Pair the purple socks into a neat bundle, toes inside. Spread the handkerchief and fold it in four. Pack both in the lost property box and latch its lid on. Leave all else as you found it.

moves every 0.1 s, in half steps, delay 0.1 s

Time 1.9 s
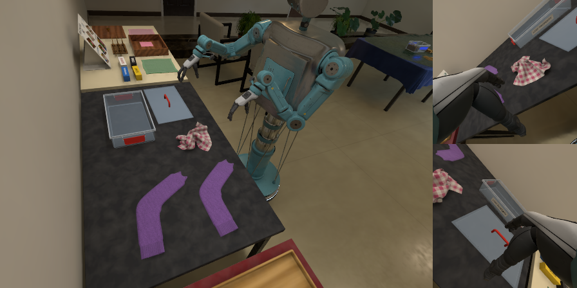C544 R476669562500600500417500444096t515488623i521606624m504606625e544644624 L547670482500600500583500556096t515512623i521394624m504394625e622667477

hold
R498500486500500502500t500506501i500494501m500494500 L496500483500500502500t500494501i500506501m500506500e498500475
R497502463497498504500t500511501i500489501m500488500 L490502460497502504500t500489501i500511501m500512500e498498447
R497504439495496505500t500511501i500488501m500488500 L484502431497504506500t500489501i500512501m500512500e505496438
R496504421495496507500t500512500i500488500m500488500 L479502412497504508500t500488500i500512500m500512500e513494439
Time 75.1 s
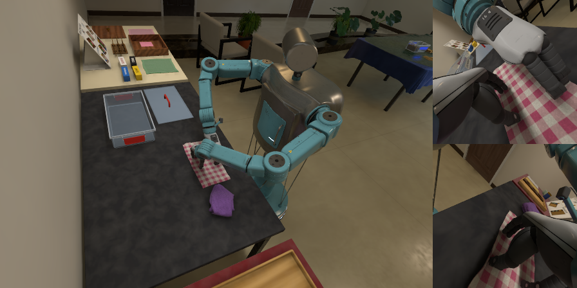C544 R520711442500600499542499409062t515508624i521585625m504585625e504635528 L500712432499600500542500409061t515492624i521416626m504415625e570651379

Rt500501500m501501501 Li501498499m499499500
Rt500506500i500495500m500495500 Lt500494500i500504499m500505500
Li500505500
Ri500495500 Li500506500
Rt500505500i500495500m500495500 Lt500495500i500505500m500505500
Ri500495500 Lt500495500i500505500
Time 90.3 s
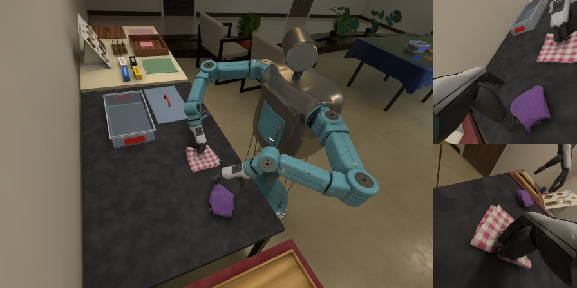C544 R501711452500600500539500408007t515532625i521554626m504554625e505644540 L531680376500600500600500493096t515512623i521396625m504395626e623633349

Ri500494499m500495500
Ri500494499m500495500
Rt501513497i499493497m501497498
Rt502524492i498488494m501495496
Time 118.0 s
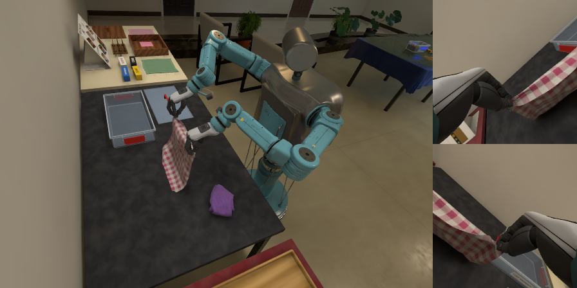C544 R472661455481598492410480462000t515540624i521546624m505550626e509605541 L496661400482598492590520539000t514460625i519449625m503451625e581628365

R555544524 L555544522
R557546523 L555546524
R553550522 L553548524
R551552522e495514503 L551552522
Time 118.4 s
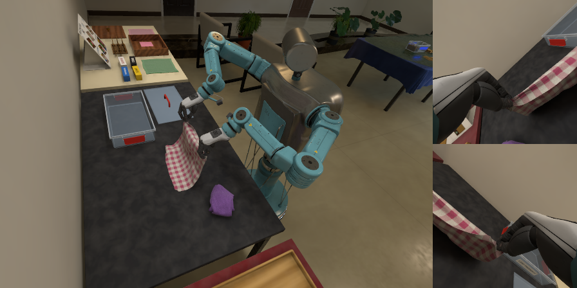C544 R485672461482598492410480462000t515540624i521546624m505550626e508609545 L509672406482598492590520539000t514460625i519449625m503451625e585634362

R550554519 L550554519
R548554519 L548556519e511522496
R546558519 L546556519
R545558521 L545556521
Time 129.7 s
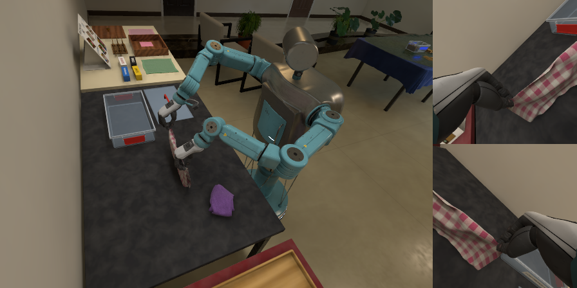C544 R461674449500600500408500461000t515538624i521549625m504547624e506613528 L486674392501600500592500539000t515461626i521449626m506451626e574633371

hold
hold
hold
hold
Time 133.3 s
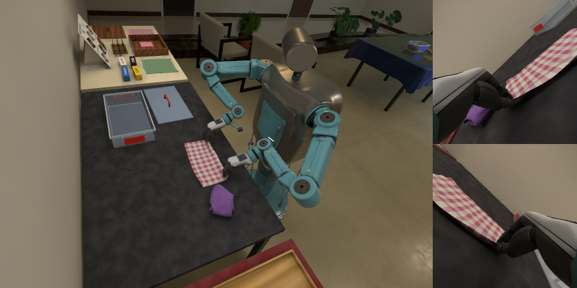C544 R510708470465592485415461464000t515538624i521549625m504547624e504640535 L534708413465592485585539537000t515461626i521449626m506451626e597661362

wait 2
Ri498482491
R498498500t502515494i499491496m500502499 Lt502481492i499509496m498503497
Rt501496499i500511501m500515501 L500498500500498502500t500503498i500490500m499485500
R500498500t501482500i500522501m500526502 Lt500519499i500477500m498477501
R502498500t501478501i500526500m500522501 L500498500t500523499i500478500m500480500
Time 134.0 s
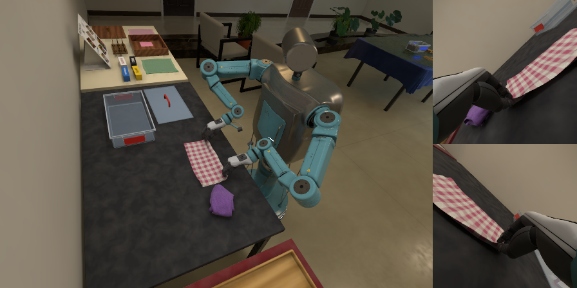C544 R509708470465592484415461464010t515535623i521558626m504560625e504640535 L534708413464592484584539537009t515464624i521441626m505439626e597661362

R500496500i500519499m500516500 L500496500t500519500i500483499m500485499
R500490500t500493500i500508499m500506500 L500490500t500508500i500493499m500493499
R500484500 L500484500500502500500t500502500i500498500
R500472500 L500472500
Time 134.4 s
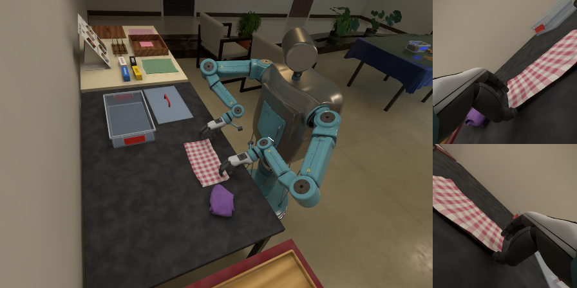C544 R509706470465592484415461464042t515518624i521576625m504575625e504639536 L534706413464592484584539537043t515482624i521424625m504425625e597660362

R500460500 L500458500t500499500
R500450500500496500500e498460512 L498450498500504498500e496468487
R498450502502492500500e499452518 L497450495501510496500e502458484
R496460501504484499500 L491460493499516496500
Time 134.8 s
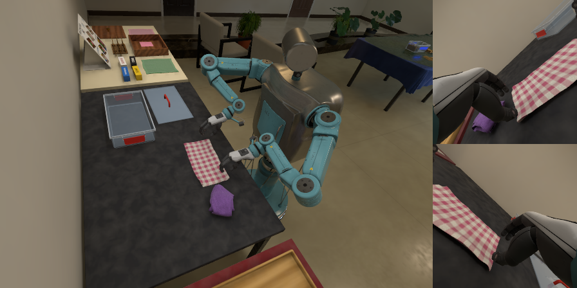C544 R509695470465592484417462460042t515518624i521576625m504575625e504632539 L533695413465593486587538533042t515482624i521425626m504425625e597654359

R496472501507478495500 L485472490497524493500
R493484503509472495500e507468562 L482484487497530492500
R493490505509466495500e516486573 L480490485498534490500
R493494505509464495500 L480494483498536490500
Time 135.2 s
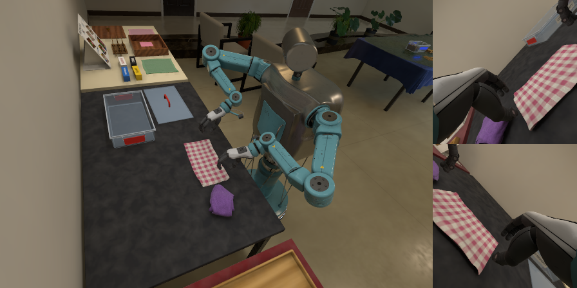C544 R508692471472595483427468440042t515518624i521576625m504575625e506625551 L530692410469595492594532511042t515482624i521425626m504425625e604646354

R493494505511464496500e519484565 L480494483498536490500
R493494503511464496500 L480494483498536490500
R493494503509464493500e521486552 L480494485498536490500
R491494505509464493500 L480494485498536490500
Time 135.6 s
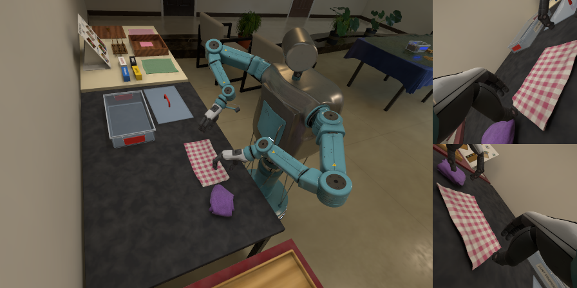C544 R507691472479596484442475423042t515518624i521576625m504575625e510622563 L526691407474597497596525489042t515482624i521425626m504425625e610638351

R493494505509464493500e519488537 L480494485496536489500
R493494503511464496500e514488528 L478494485496536489500
R493496503511464496500 L478494487498536490500
R493496503509464495500e508472503 L480496485498534490500
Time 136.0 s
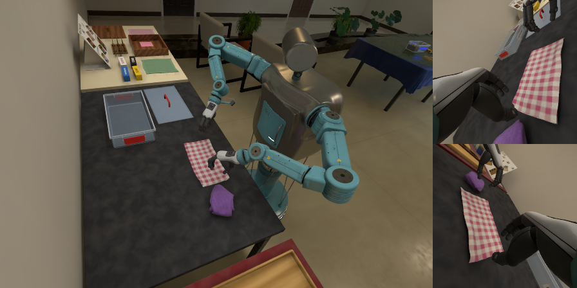C544 R506690473487598487464483408042t515518624i521576625m504575625e513618568 L522690404481598500591517463042t515482624i521425626m504425625e609631351

R494494501509464493500e505464495 L480494483498534490500e490478502
R495494503511464494500e503452480 L478494485496536489500e468464511
R495494503511464496500e503438464 L478496485496536489500
R493496503509468495500e503444464 L480494487497532492500
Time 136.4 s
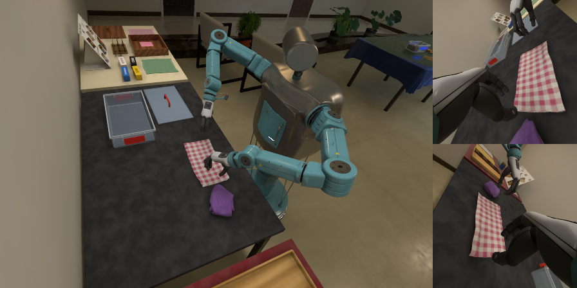C544 R505689474494599491488491401042t515518624i521576625m504575625e514608565 L518689400489599501580509441042t515482624i521425626m504425625e603625353

R492494501507474497500 L485496490499528492500
R494494501507474497500 L487496492497528492500
R495498503509470495500 L483496491497530492500
R497498504509468493500 L481496491497530492500
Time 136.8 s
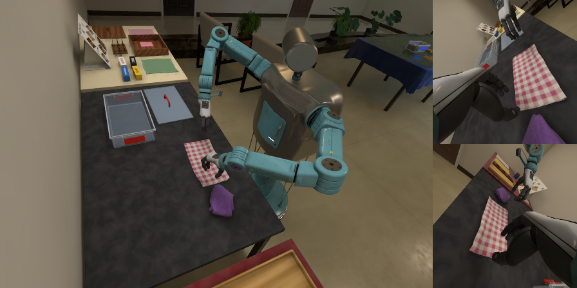C544 R504688474497600496508496400042t515518624i521576625m504575625e513610563 L515688398496600501566504425042t515482624i521425626m504425625e597627355

R498496502507472495500 L485496490497526492500
R498496500505480497500 L489496492499520494500
R500498500502490498500
L498500500500504500500
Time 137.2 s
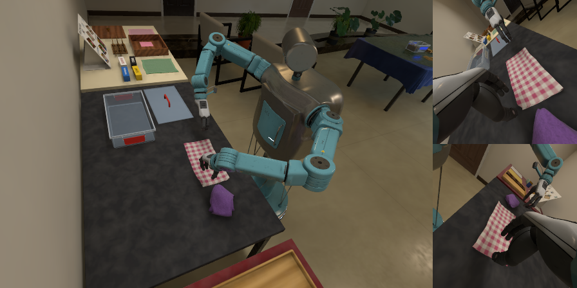C544 R503687474501600499523499403042t515518624i521576625m504575625e511615563 L512687397500600501555501416042t515482624i521425626m504425625e591629358

hold
hold
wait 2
R509510479502496500500t500496500i500504500m500504500 L493510521498502500500t500504500i500496500m500496500
R521520457502494500500t500490500i500509500m500510500e485494451 L485520544498506500500t500510500i500490500m500490500e469500518
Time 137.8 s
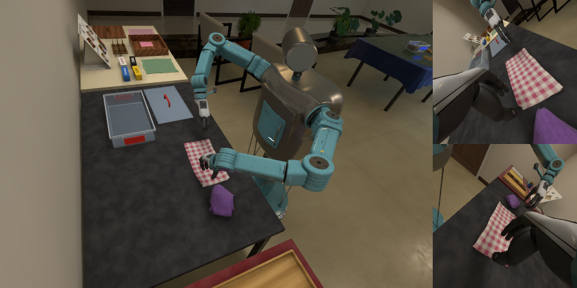C544 R503687474500600499523499403042t515518624i521576625m504575625e510615561 L512687397500600501554501416042t515482624i521425626m504425625e590629359

R532528436500492500500i500509500e480494430 L476530567500512500500e453504529
R537532425500490502500e479502420 L472532579500514500500
R543536417500490502500e482506404 L470536591498514500500
R543538413500490500500e487512399 L468538592498514500500
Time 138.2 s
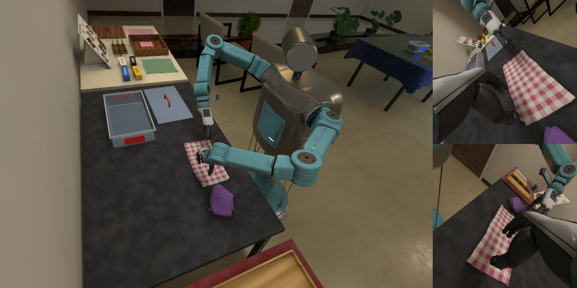C544 R511693460500600500530500404061t515509624i521585625m504585625e506614544 L507693412500600500547500412061t515491624i521415626m504415625e579631366

R540542421500490500500e492520406 L469542584500512502500
R535544430498490502500e496528417 L475546573500512502500
R528548449498492502500e499530437 L482546556500508500500
R519548466500496500500e501532454 L488546539500506500500
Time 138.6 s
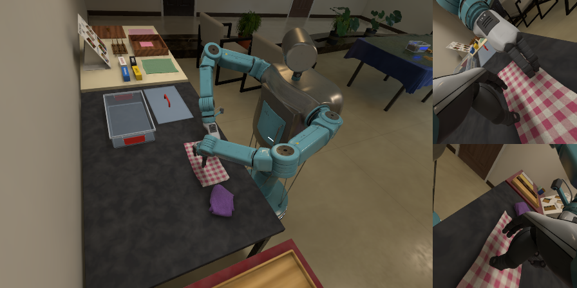C544 R519703444500600500537501407062t515508624i521585625m504585625e505620526 L501703429500600499539499408061t515491624i521415626m504415625e568637377

R509542483500498500500e500530474 L493542519
R503534494e500522488 L497536506
R500524500e499516494 L500526498
R500516500e501508496 L500516500
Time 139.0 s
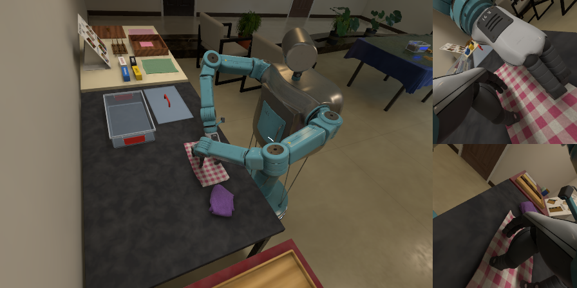C544 R521711441500600501538501407062t515508624i521585625m504585625e505625522 L500711432500600499537499407061t515491624i521415626m504415625e567642380

L500510500
hold
Rm500502500 Lm500499501
Rm500502501
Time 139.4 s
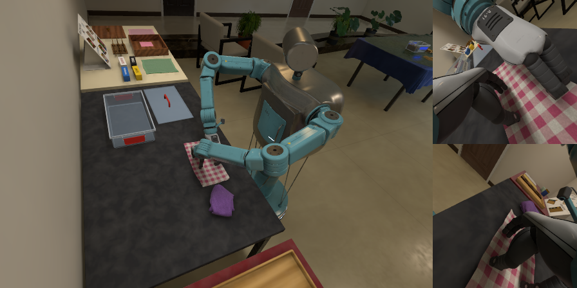C544 R521711440499600500538500407062t515508624i521585625m504584625e505625522 L500712433500600500537500407061t515492624i521416625m504416625e567642380

Rm500503501
Rt500503500i500498500m500500501 Lt500497500i500501500m500501501
Rt500506500i500495500m500496500 Lt500494500i500505500m500505500
Ri500494500m500495500 L502506498
Rt500506500i500494500 Lt500495500i500505500m500505500
Rt500505500i500495500m500496500 Lt500496500i500505500m500504500
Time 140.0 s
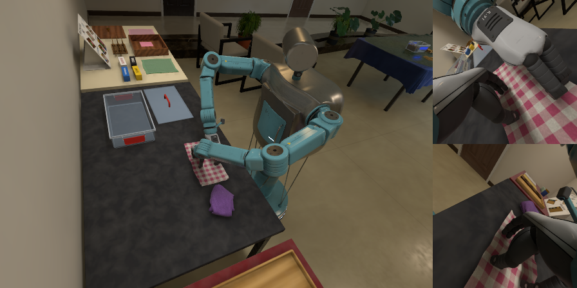C544 R521711440499600500538500407053t515512624i521580625m504580625e505625522 L500712433500600500537500407052t515487624i521419625m504420625e567642380

Ri500495500m500496500 Lt500496500i500505500m500504500
Rt500504500i500495500m500496500 L500508498t500496500i500505500m500504500
Rt500504500i500495500m500496500 Lt500496500i500505500m500504500
R499508504t500504500m500496500 Lt500496500i500505500m500504500
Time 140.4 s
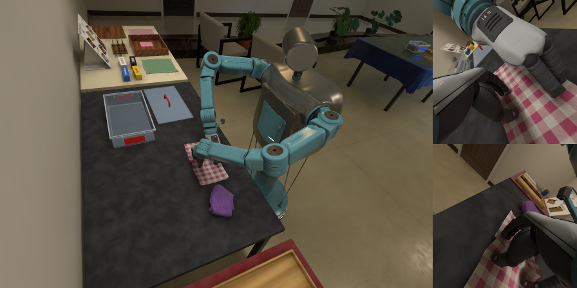C544 R521711440499600500538500407045t515516624i521575625m504576625e505625522 L500712433500600500537500407044t515483624i521423625m504425625e567642380

Rt500504500i500496500m500496500 Lt500496500i500505500m500504500
Rt500504500i500496500m500496500 Lt500496500i500505500m500504500
R500506502t500504500m500496500 L501506496t500496500i500505500m500504500
Rt500504500i500496500m500496500 Lt500496500i500505500m500504500
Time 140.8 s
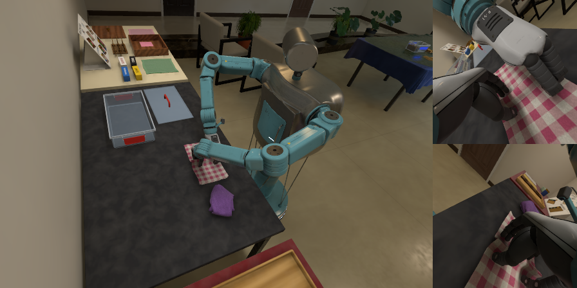C544 R521711441499600500538500407038t515519624i521572625m504571625e505625522 L500712433500600500537500407036t515479624i521428625m504429625e567642380

Rt500504500m500496500 L501508496t500496500i500505500m500504500
Rt500505500i500497500m500496500 Lt500496500i500505500m500504500
Ri500497500m500496500 Lt500496500i500505500m500504500
Rt500505500i500497500m500496500 Lt500496500i500505500m500504500
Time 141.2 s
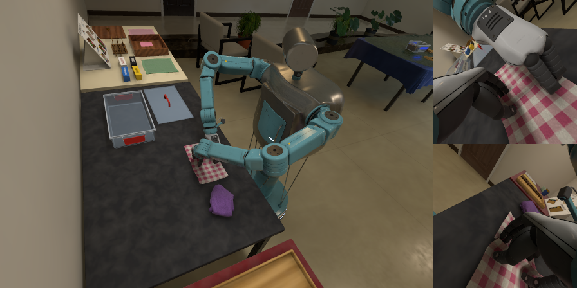C544 R521711441499600500538500407030t515522624i521568625m504566625e505625522 L499712433500600500537500407027t515475624i521433625m504434625e567642380

R500508502t500505500i500497501m500496501 Lt500495500i500505500m500504500
Rt500505500i500497501m500496501 Lt500495500i500505500m500504500
Rt500505500i500496500m500496500 L502506498t500495500i500505500m500504501
R497508504t500505500i500494500m500495500 Lt500495500i500505500m500504501
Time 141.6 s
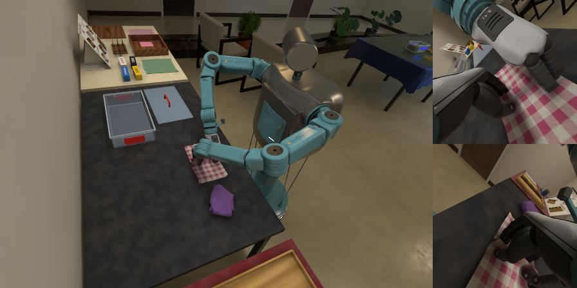C544 R521711440499600500538500407021t515527624i521564626m504562625e505625522 L500712433500600500537500407016t515470624i521439625m504439625e567642380

Rt500505500m500495500 L500508498t500495500i500505500m500505500
R499506504t500505500i500495500m500495500 Lt500495500i500505500m500505500
Rt500505500i500495500m500495500 Lt500495500i500505500m500505500
Rt501505500i500495500m500495500 Lt500495500i500506500m500505500
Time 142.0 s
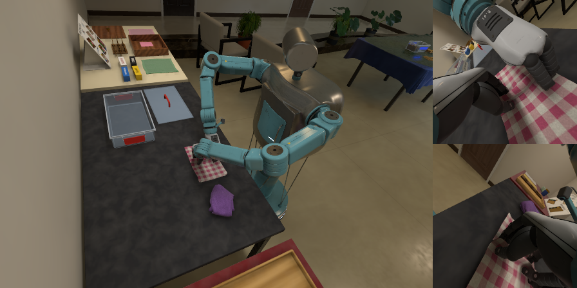C544 R521711441499600500538500407008t514533625i521557625m504555625e505625522 L500712433500600500537500407004t515464625i521445626m504446625e567642380

Rt501506500i500495500m500495500 Lt500494500i500506500m500505500
R500508502t501506500i500495500m500495500 Lt500494500i500506499m500505500
Rt501506500i500495500m500495500 L501508496t500495499i500507498m500506499
R500508502t500502500i500494499m500494500 L501508496t500491498m500503499
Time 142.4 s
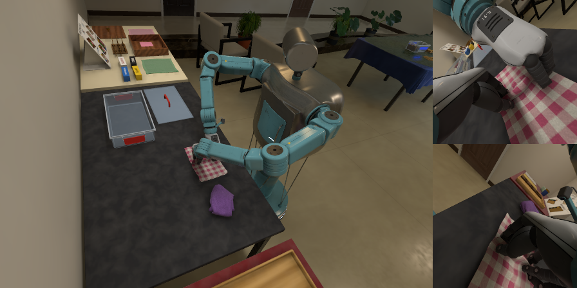C544 R521711440499600500538500407002t515535626i521553626m504551626e505624522 L500711433500600500537500407001t515464626i521448626m504449626e567642380

R500508502t501507498i500496499m500497499 Lt501480493i499513495m500506497
Rt502520493i499488495m500493496 Lt503469487i497519491m500509494
R499508504t503531488i498482492m501491494 Lt503466485i497522490m501511494
R500506502t504535485i497479490m501489494 L501506496
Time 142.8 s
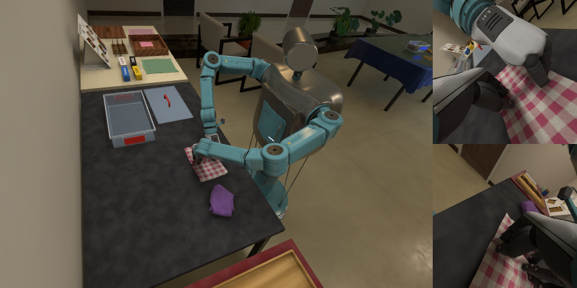C544 R521711441499600500538500407000t514535625i521550626m504550626e505624522 L499711433500600499537499407000t516463626i523449626m504449626e567642380

hold
Lt503466484
Ri497480490
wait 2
R500492502 L501492496
R500476502 L501474496
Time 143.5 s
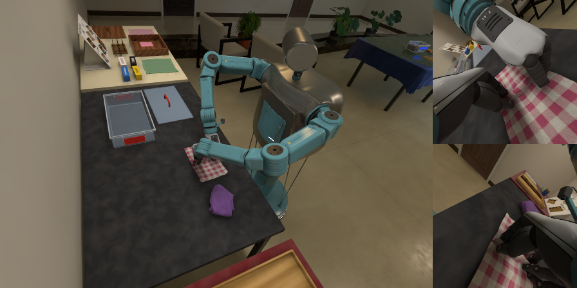C544 R521711441499600500538501407000t514536625i521550626m503551627e505624522 L500711432500600499537499407000t515463626i521449626m507449626e567641380

R500456500 L500454498
R502444498 L501444496
R499440492498500500500 L499440490500498502500
R496440485e505470505 L496440483497496504500e508458485
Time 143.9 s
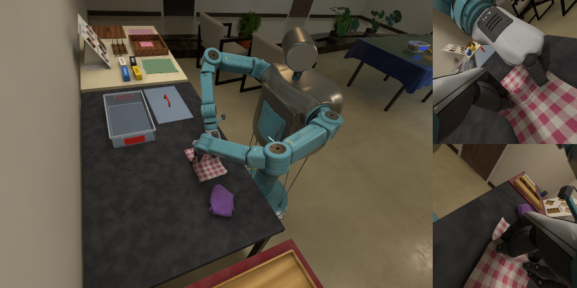C544 R521701440499600500538500407000t514536625i521550625m503551627e506618525 L500702432500600499537499407000t515463626i521449626m507449626e568636377

R492440475496498501500e507472497 L494438475495494503500e510454485
R491440466493496503500 L493438467493492505500e513458484
R491442462493498503500 L492442460493492507500e517462482
R487440462493498503500 L490442458493492507500e516462484
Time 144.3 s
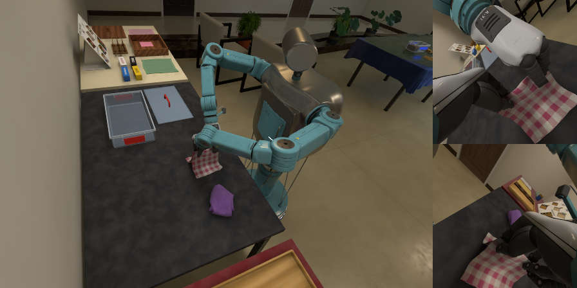C544 R519687433498600496539497408000t514536625i521550625m503551627e507613523 L498687424496600495542497409000t515463626i521449626m507449626e571626374

R488442460493498503500 L490442456493492507500e516464486
R488446458491498505500 L491446454493492507500e518466487
R487448450491498505500 L489448450491490507500
R486452445491496505500 L488454444491490509500
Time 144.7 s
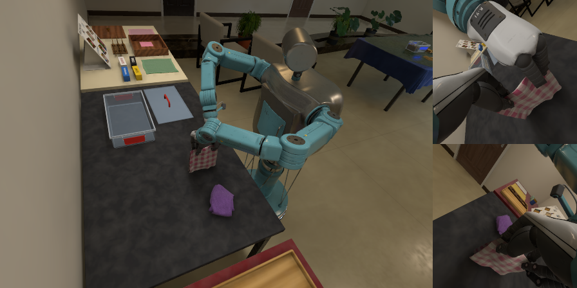C544 R516676425495599491541494409000t514536625i521550625m503551627e508611519 L496676416491599490547495412000t515463626i521449626m507449626e575619371

R484460441491496505500 L485458437491490509500
R483464437489496504500 L484462431491488509500
R482464433489498504500 L484464431490488511500
R482464433489498504500 L484466429488488510500
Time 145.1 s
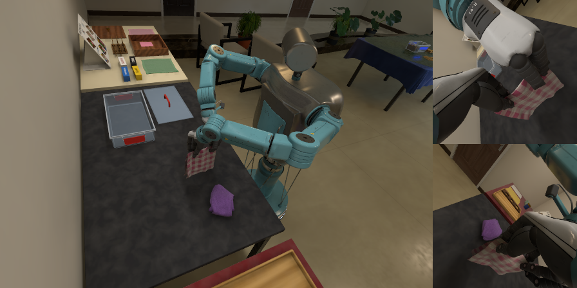C544 R513668412493598484544489411000t514536625i521550625m503551627e510614509 L493667402486597482555492417000t515463626i521449626m507449626e579616368

R482464433489496504500 L484464429489488508500
R481464435489496504500 L482464429489488508500e510482498
R483466435491498505500 L484466433490488511500e513482496
R483468439491498505500 L485468435490490511500e508486497
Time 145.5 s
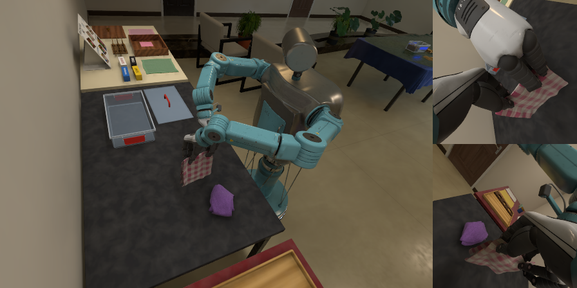C544 R509660398491597477546484413000t514536625i521550625m503551627e516617496 L489660387482594473562490423000t515463626i521449626m507449626e581612367

R486474447491498505500 L486474443491492509500
R490478460493498503500 L488478458493492505500
R495488477 L493488477
R497496492498500502500 L497496492498498502500
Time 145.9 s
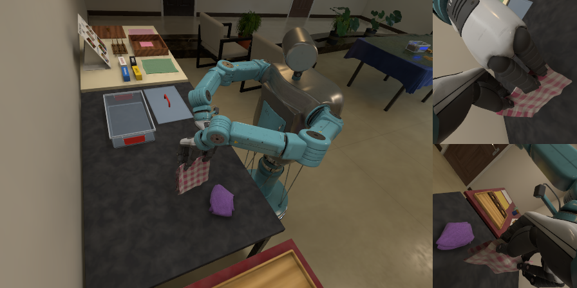C544 R507654387489595472548480414000t514536625i521550625m503552627e524619486 L487654376479592467568489427000t515463626i521449626m507449626e582611367

hold
hold
hold
hold
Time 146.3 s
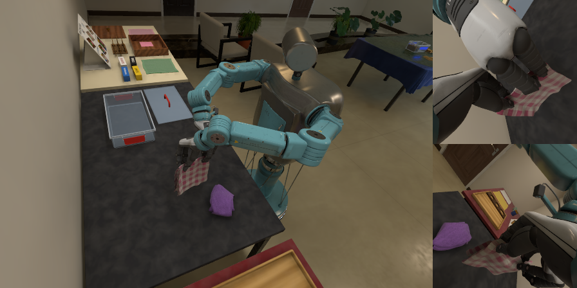C544 R506654387489595471548480415000t514536625i521550625m503552627e523619486 L487654375479592466568489427000t515463626i521449626m507449626e582611367

hold
hold
hold
hold
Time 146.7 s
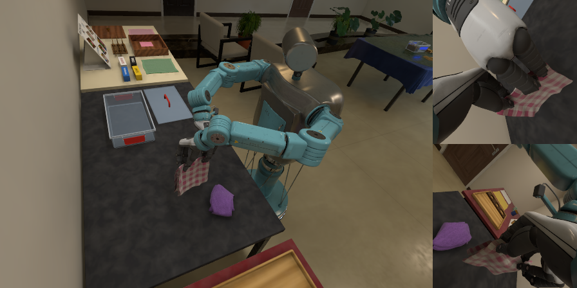C544 R506654387489595471548480415000t514536625i521550625m503552627e523619486 L487654375478592466568489427000t515463626i521449626m507449626e582611367

hold
hold
hold
hold
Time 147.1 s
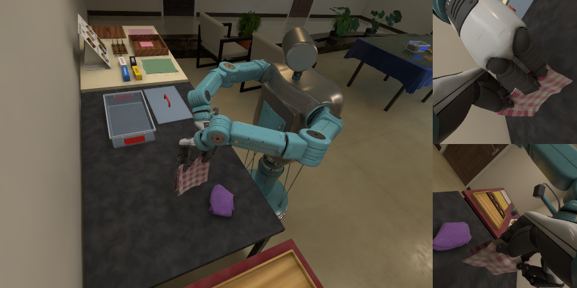C544 R506654387489595471548480415000t514536625i521550625m503552627e523619486 L487654375479592466568489427000t515463626i521449626m507449626e582611367

hold
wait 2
B501499500
B503493499
B506484498
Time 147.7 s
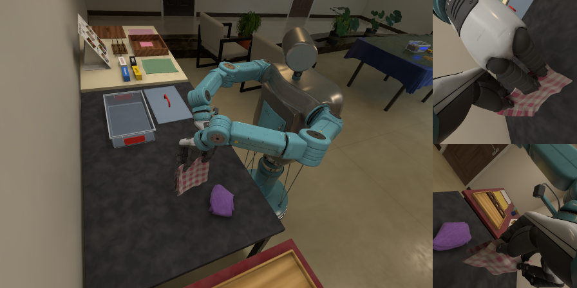C544 R506654387488595471548480415000t514536625i521550625m503552627e522619487 L487654375478592466568489427000t515463626i521449626m507449626e581611368

B510475497
B513468496
B516461495
B519455494
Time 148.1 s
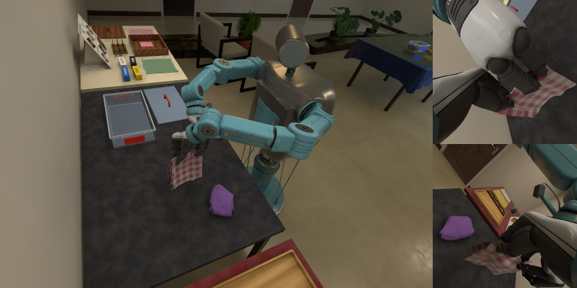C544 R494654400488595472547480414000t514536625i521550625m503552627e512619498 L474654388478592467567489426000t515463626i521449626m507449626e569611379

B521449493
B522445493
B523442493
B524439492
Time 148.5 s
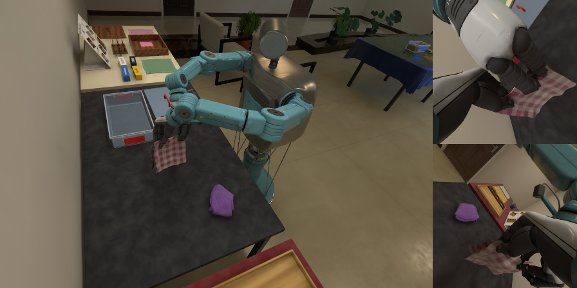C544 R476654418488595472545480413000t514536625i521550625m503552627e494619519 L456654407477592467565489425000t515463626i521449626m507449626e548611399

B525438492
B525438492
B525439492
B524441493
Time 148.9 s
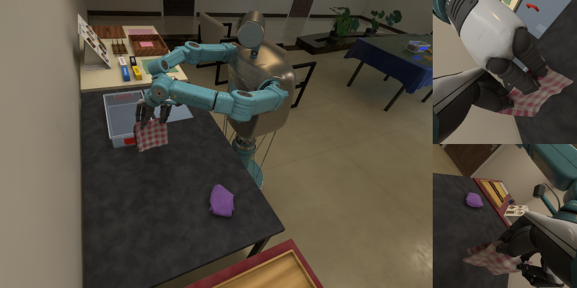C544 R453654443487595472543480412000t514536625i521550625m503552627e473619544 L433654433477592467564489424000t515463626i521449626m507449626e524611422

B523444493
B521448493
B519454494
B516460495
